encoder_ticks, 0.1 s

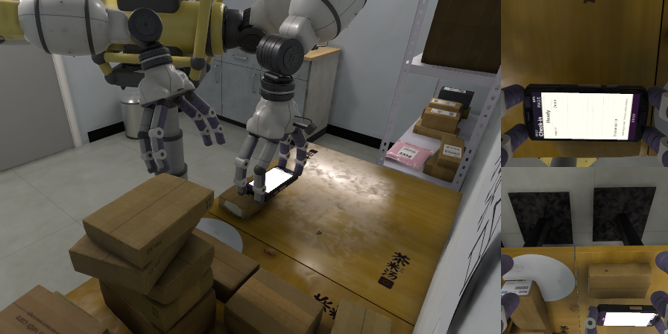R joints 98 5 -91 117 -103 74 149, 461 202 154, 22 33 -92, -83 56 0, 189, tips 29 -107 235, 29 107 235, -29 107 235, -29 -107 235. L joints -29 135 15 131 -71 52 16, 491 448 100, 0 2 -100, 81 -59 -1, 159, tips 30 94 236, 29 -91 235, -29 -91 235, -29 94 234. Torso joints 554. Camera 1290 416 591, -87 -3 -50, -6 100 4
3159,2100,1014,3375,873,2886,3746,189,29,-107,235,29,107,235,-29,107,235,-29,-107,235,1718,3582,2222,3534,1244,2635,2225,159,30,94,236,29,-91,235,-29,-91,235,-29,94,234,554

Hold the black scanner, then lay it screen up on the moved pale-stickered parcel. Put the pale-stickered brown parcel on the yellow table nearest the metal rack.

3165,2124,1018,3392,893,2895,3736,188,29,-108,235,29,107,235,-29,108,235,-29,-107,235,1658,3569,2302,3556,1208,2647,2329,145,29,88,237,29,-75,237,-29,-76,237,-29,75,236,554
